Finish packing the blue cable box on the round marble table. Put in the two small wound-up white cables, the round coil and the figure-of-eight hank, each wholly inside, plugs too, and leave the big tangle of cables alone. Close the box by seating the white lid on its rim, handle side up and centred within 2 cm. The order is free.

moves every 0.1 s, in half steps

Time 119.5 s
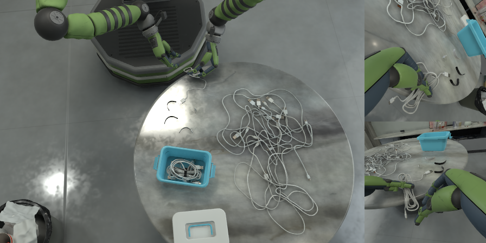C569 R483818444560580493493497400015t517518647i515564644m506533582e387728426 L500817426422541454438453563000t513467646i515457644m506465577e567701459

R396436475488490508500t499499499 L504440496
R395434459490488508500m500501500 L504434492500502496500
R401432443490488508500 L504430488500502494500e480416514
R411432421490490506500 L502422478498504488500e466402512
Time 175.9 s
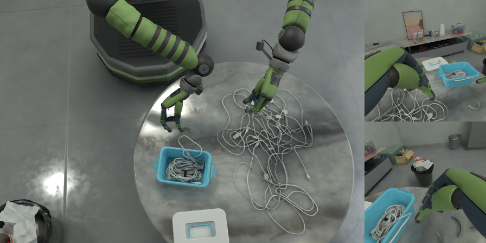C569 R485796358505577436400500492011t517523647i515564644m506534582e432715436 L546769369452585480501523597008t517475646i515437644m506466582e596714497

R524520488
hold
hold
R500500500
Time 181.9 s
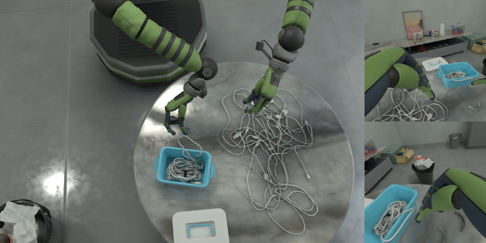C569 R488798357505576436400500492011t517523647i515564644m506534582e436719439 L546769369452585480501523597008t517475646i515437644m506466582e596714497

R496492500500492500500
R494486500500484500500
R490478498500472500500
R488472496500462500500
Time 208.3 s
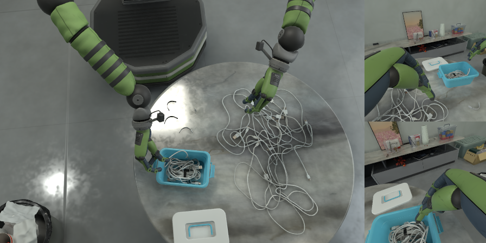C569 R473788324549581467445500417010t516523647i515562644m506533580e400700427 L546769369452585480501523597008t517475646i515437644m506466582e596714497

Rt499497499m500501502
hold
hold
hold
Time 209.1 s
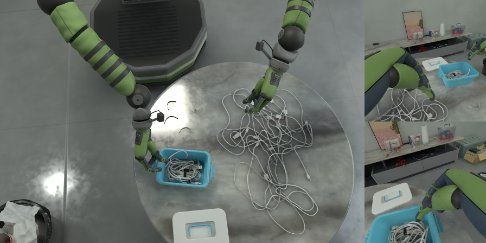C569 R473788324549581467445500417008t517525647i515562644m506533581e400700427 L546769369452585480501523597008t517475646i515437644m506466582e596714497

hold
hold
Rm499501502
hold
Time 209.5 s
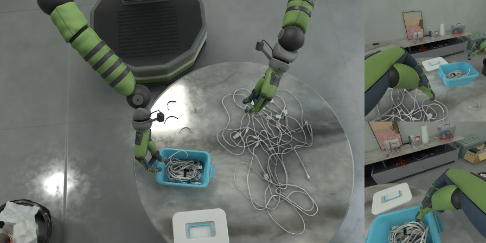C569 R473788324549581467445500417008t517525647i515563644m506534582e400700427 L546769369452585480501523597008t517475646i515437644m506466582e596714497

hold
Rm500500501
hold
hold
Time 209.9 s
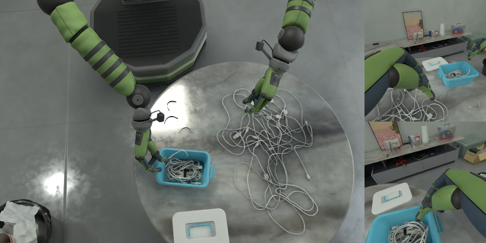C569 R473788324549581467445500417008t517525647i515563644m505534582e400700427 L546769369452585480501523597008t517475646i515437644m506466582e596714497

hold
hold
hold
hold
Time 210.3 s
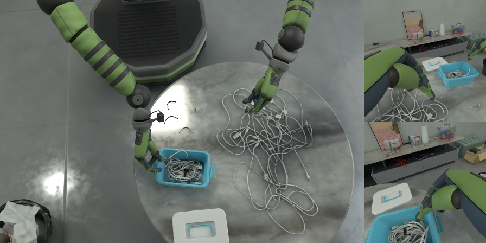C569 R473788324549581467445500417008t517525647i515563644m505534582e400700427 L546769369452585480501523597008t517475646i515437644m506466582e596714497

Rt499494499
hold
hold
Rm501500500
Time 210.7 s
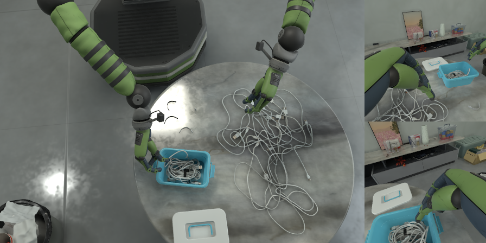C569 R473788324549581467445500417010t517523647i515563644m506534582e400700427 L546769369452585480501523597008t517475646i515437644m506466582e596714497

Rt499496499
hold
hold
hold
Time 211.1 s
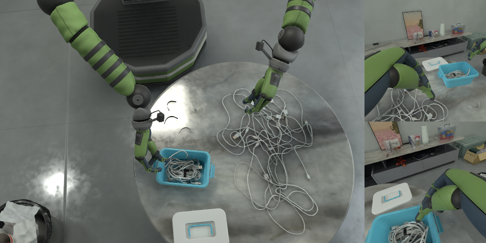C569 R473788324549581467445500417010t517523647i515563644m506533582e400700427 L546769369452585480501523597008t517475646i515437644m506466582e596714497

hold
hold
hold
hold
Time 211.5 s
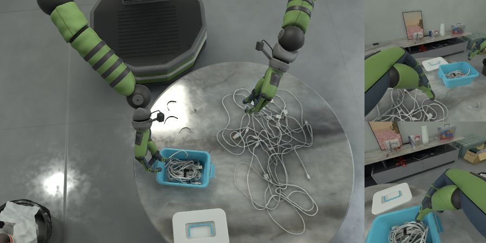C569 R473788324549581467445500417010t517523647i515563644m506533582e400700427 L546769369452585480501523597008t517475646i515437644m506466582e596714497

hold
Rt499496498
hold
Rt499495498m499501501
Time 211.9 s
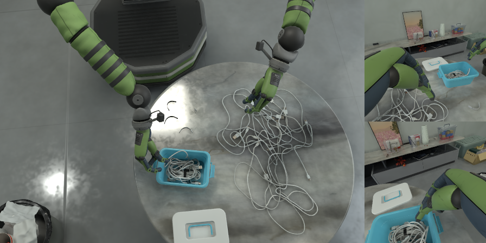C569 R473788324549581467445500417008t517525647i515563644m506533582e400700427 L546769369452585480501523597008t517475646i515437644m506466582e596714497

hold
hold
hold
hold
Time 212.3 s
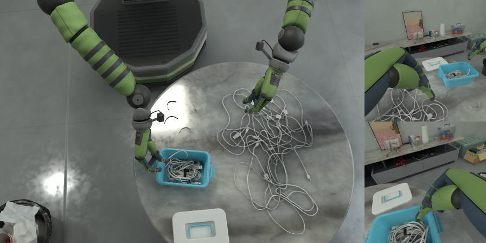C569 R473788324549581467445500417008t517525647i515563644m505534583e400700427 L546769369452585480501523597008t517475646i515437644m506466582e596714497

hold
hold
Rt498494499m501500500
hold
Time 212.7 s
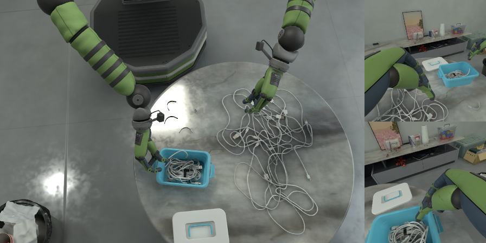C569 R473788324549581467445500417009t517524647i515563644m506534582e400700427 L546769369452585480501523597008t517475646i515437644m506466582e596714497

hold
hold
hold
Rm500500501
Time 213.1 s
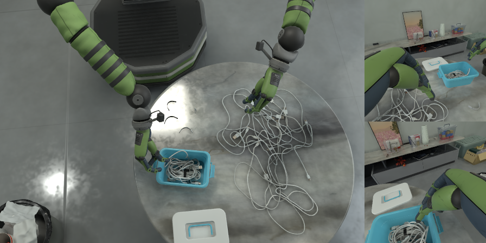C569 R473788324549581467445500417010t516523647i515563644m506534582e400700427 L546769369452585480501523597008t517475646i515437644m506466582e596714497

hold
hold
Rt499496498
hold
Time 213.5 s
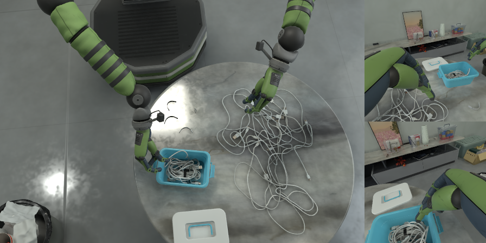C569 R473788324549581467445500417009t517524647i515563644m506534583e400700427 L546769369452585480501523597008t517475646i515437644m506466582e596714497

hold
hold
hold
hold
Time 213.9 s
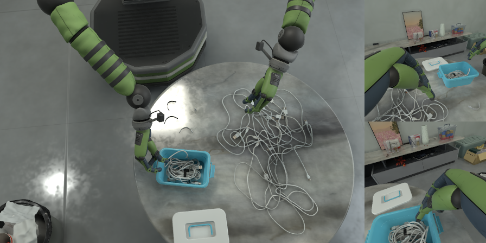C569 R473788324549581467445500417008t517525646i515563644m506534583e400700427 L546769369452585480501523597008t517475646i515437644m506466582e596714497

hold
hold
hold
hold
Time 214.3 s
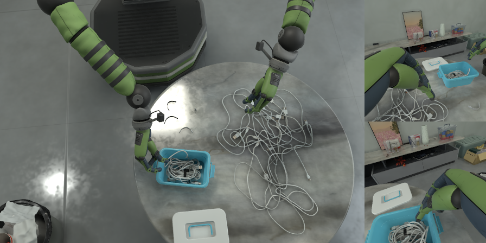C569 R473788324549581467445500417008t517525646i515563644m506534583e400700427 L546769369452585480501523597008t517475646i515437644m506466582e596714497

hold
hold
hold
hold
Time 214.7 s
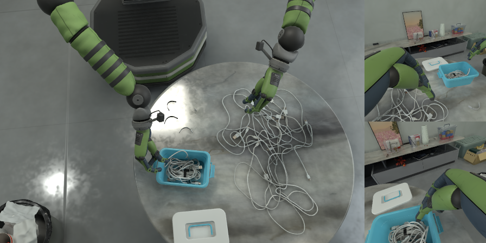C569 R473788324549581467445500417008t517525646i515563644m506534583e400700427 L546769369452585480501523597008t517475646i515437644m506466582e596714497

hold
Rm500501501
hold
hold
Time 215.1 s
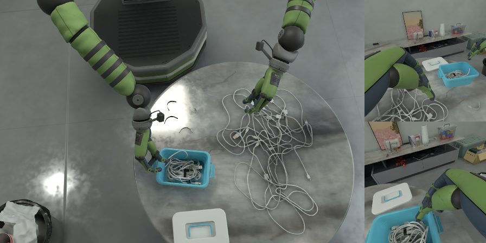C569 R473788324549581467445500417008t517525646i515563644m506534583e400700427 L546769369452585480501523597008t517475646i515437644m506466582e596714497

hold
hold
Rt499493498
hold
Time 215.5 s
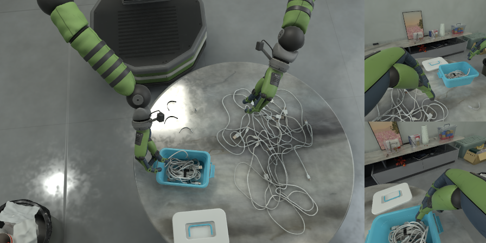C569 R473788324549581467445500417008t517525646i515563644m506534583e400700427 L546769369452585480501523597008t517475646i515437644m506466582e596714497

hold
hold
hold
hold
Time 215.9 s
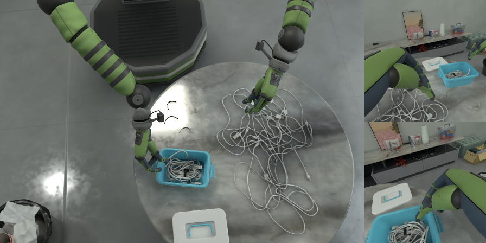C569 R473788324549581467445500417008t517525647i515563644m506534583e400700427 L546769369452585480501523597008t517475646i515437644m506466582e596714497

hold
hold
hold
hold
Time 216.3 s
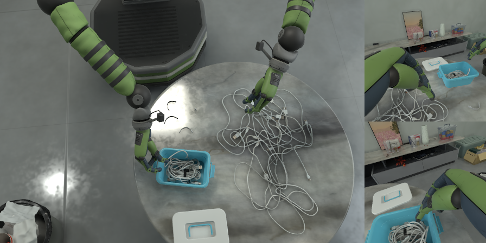C569 R473788324549581467445500417008t517525647i515563644m506534583e400700427 L546769369452585480501523597008t517475646i515437644m506466582e596714497

hold
hold
hold
hold
